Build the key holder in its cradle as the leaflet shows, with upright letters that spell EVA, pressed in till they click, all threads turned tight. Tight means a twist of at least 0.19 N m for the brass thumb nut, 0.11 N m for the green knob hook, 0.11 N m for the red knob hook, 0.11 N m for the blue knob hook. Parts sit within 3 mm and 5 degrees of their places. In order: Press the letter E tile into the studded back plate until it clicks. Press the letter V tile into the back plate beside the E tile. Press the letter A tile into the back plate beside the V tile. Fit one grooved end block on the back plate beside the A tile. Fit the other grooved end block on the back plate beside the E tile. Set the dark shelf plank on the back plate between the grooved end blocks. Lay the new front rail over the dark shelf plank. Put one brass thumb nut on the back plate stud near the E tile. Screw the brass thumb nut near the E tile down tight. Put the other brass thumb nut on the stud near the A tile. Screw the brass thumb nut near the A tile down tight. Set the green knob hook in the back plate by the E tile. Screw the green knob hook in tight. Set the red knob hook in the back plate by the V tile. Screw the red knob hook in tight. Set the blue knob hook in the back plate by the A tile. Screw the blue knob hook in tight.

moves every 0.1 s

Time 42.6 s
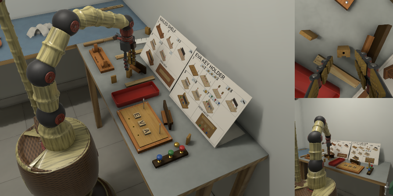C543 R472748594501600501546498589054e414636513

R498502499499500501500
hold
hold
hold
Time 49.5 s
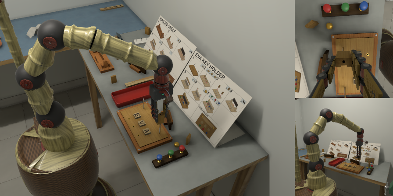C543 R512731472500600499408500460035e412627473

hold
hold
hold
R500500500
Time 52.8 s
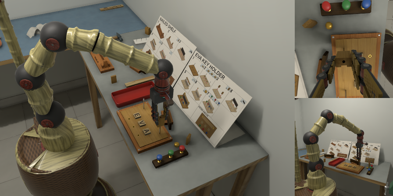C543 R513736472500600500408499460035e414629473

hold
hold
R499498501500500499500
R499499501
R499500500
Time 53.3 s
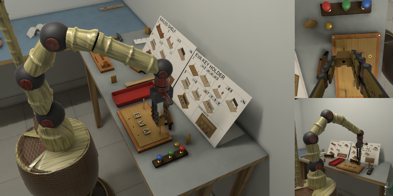C543 R513736473500600499408500460035e414629473

R499502500
hold
hold
hold
R499502500
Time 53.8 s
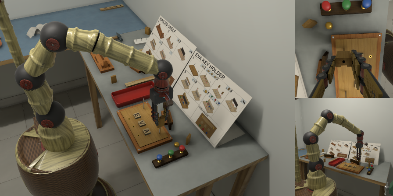C543 R513737473500600499408500460035e414629473

R499506500
R499511500
R499514499
R499517499
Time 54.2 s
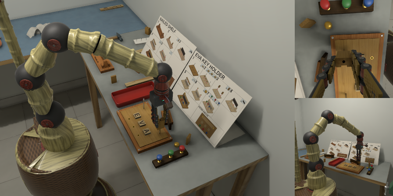C543 R513742472500600499408500460035e416630473

R499519500
R500518500
R499516500
R499512500
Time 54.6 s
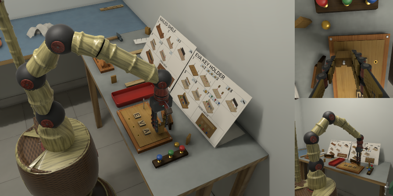C543 R513750472500600499408500460035e419631473

R499509500
Re504506500
R499500500
hold
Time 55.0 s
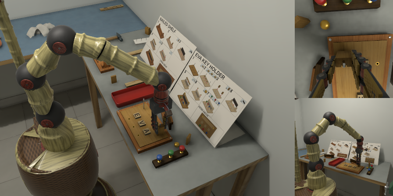C543 R513752472500600499408500460035e419632473

hold
R499499500
R499498499500500500514
hold
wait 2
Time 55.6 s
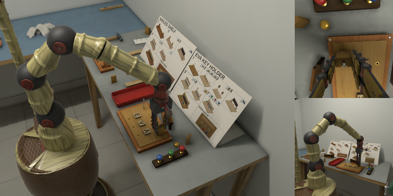C543 R513752472500600499408500460036e419632473

hold
hold
hold
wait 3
R498499501
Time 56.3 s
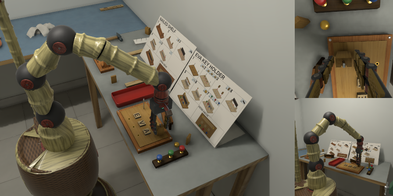C543 R513752472500600499408500460049e419632473

hold
R499499501
hold
hold
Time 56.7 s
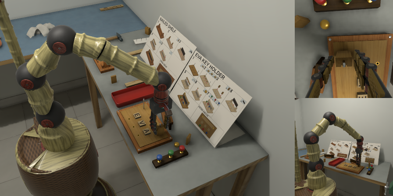C543 R513752473500600499408500460049e419632473

R498489500
R498478501
R498463502500500498500
R495455505501500496500
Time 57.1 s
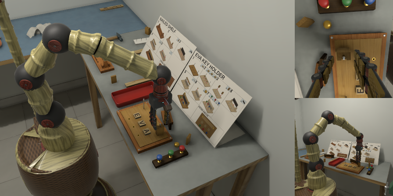C543 R512744473501600499408501460049e415630473

R489453514503502490500
R482459524505503484500
R476469532506503480500
R472480537507503478500
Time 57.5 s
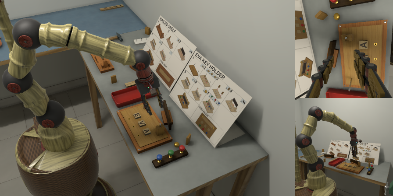C543 R506727482522597504410522464049e391626474

R473490537507503479500
R476495533507503482500
R483497525506502486500
R488499517504501491500
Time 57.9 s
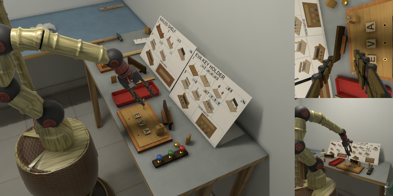C543 R497724496548587511418549470049e366629470

R494499509503501495500
Re495505498
hold
hold
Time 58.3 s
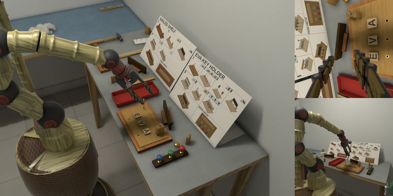C543 R495724499552585512420553472049e363631468

hold
hold
R499499498
hold
R500499498
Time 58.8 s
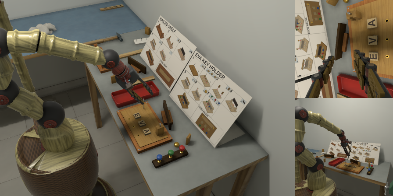C543 R495724499552585512420553472049e362631468

hold
hold
hold
B500502500
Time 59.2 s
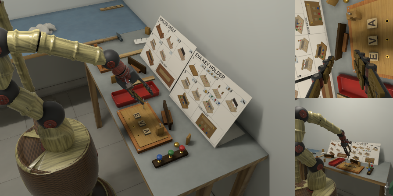C543 R495724499552585512420553472049e363631468

B501509500
B503518500
B504528500
R498498503499500500500 B505538500
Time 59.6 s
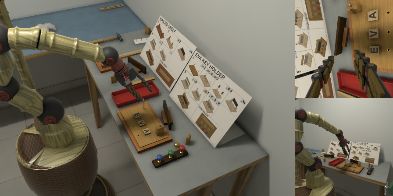C543 R493724507552585513420553472049e361631475

B506546500
R498498501 B508553500
B508559500
B509565500
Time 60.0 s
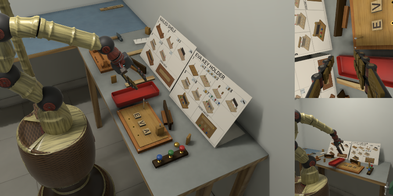C543 R487724529552585512420553472049e355631496

B509568500
B510570500
B510571500
B510570500
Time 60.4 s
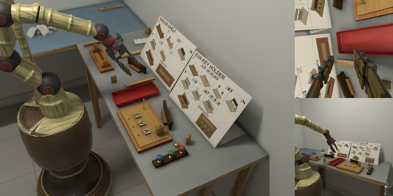C543 R479724558552585512420553472049e347631524

B509568500
B508564500
B508559500
B507553500
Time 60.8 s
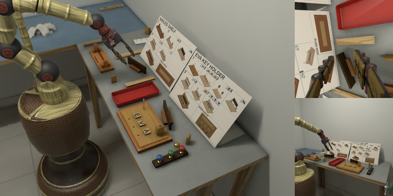C543 R471724584552585512420553472049e339631550

B506545500
B505536500
B504527500
B502518500
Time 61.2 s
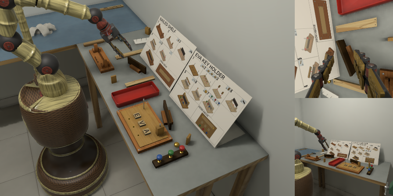C543 R467724597552585512420553472049e335631566

B501508500
hold
hold
hold
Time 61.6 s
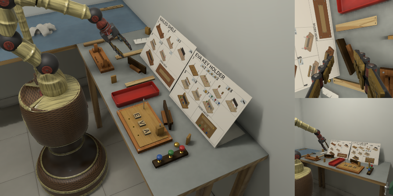C543 R467724598552585512420553472049e334631568

hold
R502498510501498496486
R506498521501497492500
R510499536502495489500
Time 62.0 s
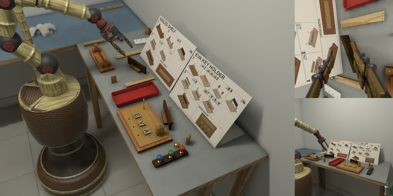C543 R468724602556582513424557470049e334631567

R513499550503493488500
R516499560503491490500
R516499566503491493500
R517499569503491496500
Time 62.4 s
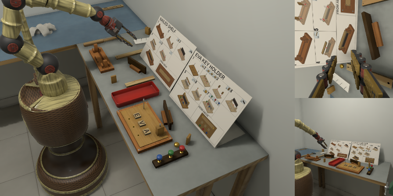C543 R476724630565572523437568464035e345632566

R516500569502491500500
R516500569501492502500
R516500569500492504500
R516501568500492504500
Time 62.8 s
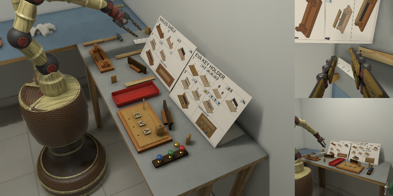C543 R484725659559575530438566457035e364631577

R516501568500492504500
R516503568499492504500
R516503567499491505500
R515505565497492507500
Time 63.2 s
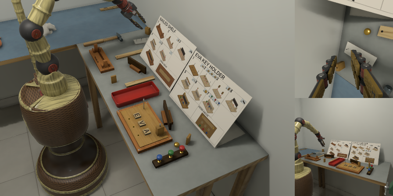C543 R491727688550580534439560448035e382633595

R515505562495492509500
R513507555494493511500
R511509546493494512500
R509509539492495511500
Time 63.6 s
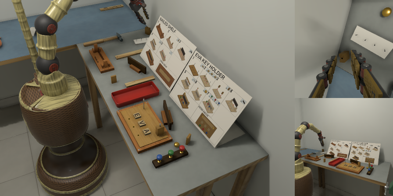C543 R497732710533590528435543437035e399643615

R507511532492495511500
R505514526491496511500
R505516522491497510500
R504518517493498508500
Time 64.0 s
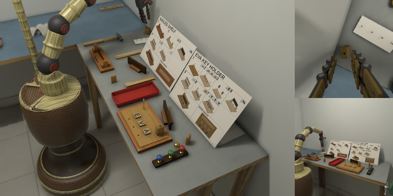C543 R500739722517597516433523429035e414658632

R502522511495499506500
R500518504497499503500
R500508501
R499500499501500500500
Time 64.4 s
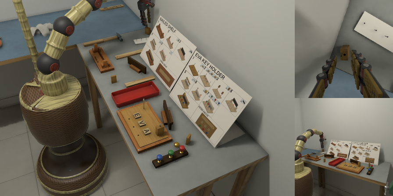C543 R500745724512598512433517428035e419666638

R499498498
hold
R500502499
R501507501
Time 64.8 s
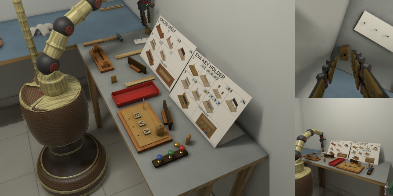C543 R500746724512598513433518428035e419667638

R501515502
R502522502500501500500
R502523500
R500518499
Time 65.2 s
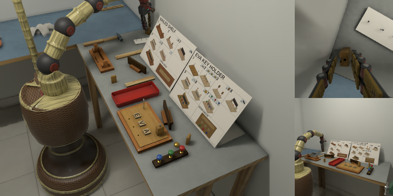C543 R501756725512599512432517428035e421671640

R499510498
hold
hold
hold
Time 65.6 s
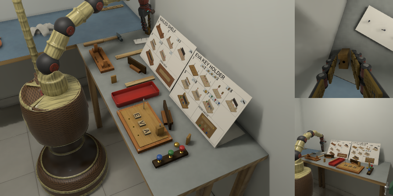C543 R501757725512598513432517428035e421671640

R500499499500500500465
hold
hold
hold
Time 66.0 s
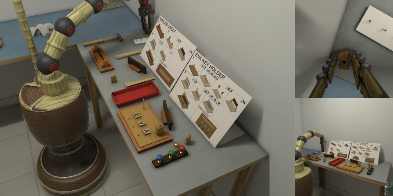C543 R501758725512598512432517428034e421671640

hold
hold
hold
hold
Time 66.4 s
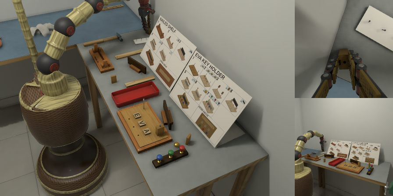C543 R501758725512598512432517428022e421671640

hold
hold
hold
hold
R499487498
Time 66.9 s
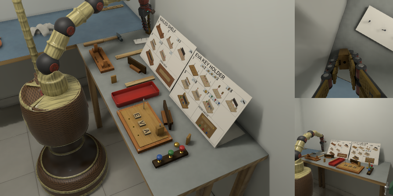C543 R501758725512598512432517428021e421672640

R498475496502502498500
R497466488507505495500
R493466479511509492500
R492468470514512491500
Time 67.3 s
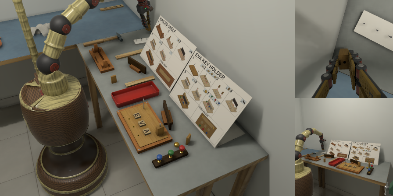C543 R501749723517597518430525433021e414659632

R491475464516513491500
R491482459516513492500
R491485452516515493500
R491485444515516494500
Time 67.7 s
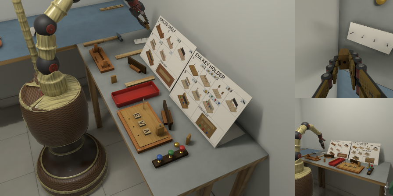C543 R496738705537586536424550459021e398642611

R490487438514516495500
R490489436512516497500
R491491435510515499500
R493493434508515500500
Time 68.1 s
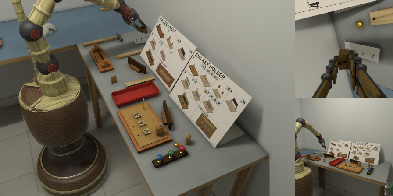C543 R492734679551575542421560488021e382634592

R494494433506515502500
R495494432505514503500
R496494432503514504500
R496495431501514504500
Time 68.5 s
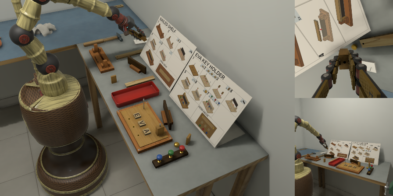C543 R489732651557573537419558510021e368631579

R497496431500514505500
R498496431500515505500
R499496431500515504500
R499496430500515503500
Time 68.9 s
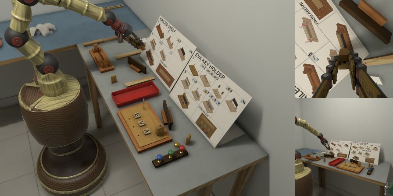C543 R487731622559576527420553528021e357630573

R499497430500515503500
R500497430500515503500
R502497431499515503500
R502497431499516503500
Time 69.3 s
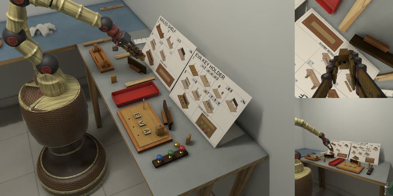C543 R486730594561578515425549545021e350630572

R503497431499516504500
R503496430499516505500
R504496431499517506500
R504498432500517508500
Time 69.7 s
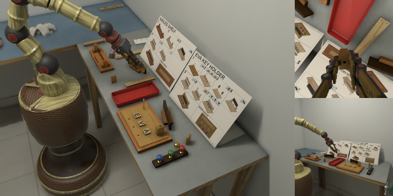C543 R487729569559581504433545559021e352629574

R506498433500517511500
R507497434501518514500
R508497436503518517500
R509498438504518519500
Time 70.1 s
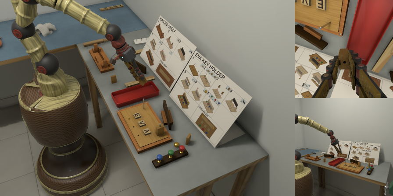C543 R489729539541591493445530578021e367627570

R510498444505518522500
R510497451506516524500
R509497464506512522500
R506498477505507518500
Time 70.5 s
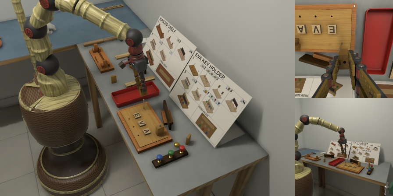C543 R493729518509600497458506590021e392631559

R502497489502503511500
hold
hold
hold
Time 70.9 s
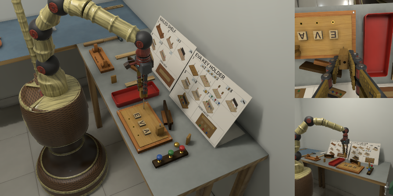C543 R493729515499600499460500592021e399633556

hold
hold
R500499501
R500499502
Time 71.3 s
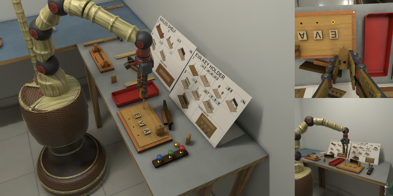C543 R494729515499600499460500592021e399633556

hold
hold
hold
R498499499
R498500498
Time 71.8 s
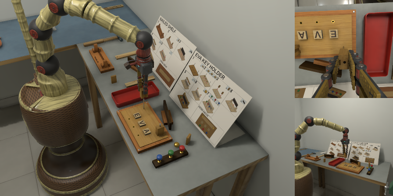C543 R494730515500600499460501592021e399633556

R499502497
R499503497
R499504499
R499504501
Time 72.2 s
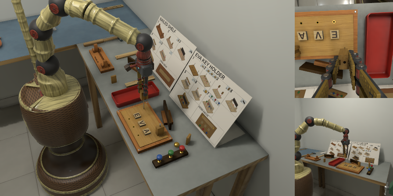C543 R494732514499600499460500592021e400634555

R498503501500500499500
R498503501
R498503500
R499504500
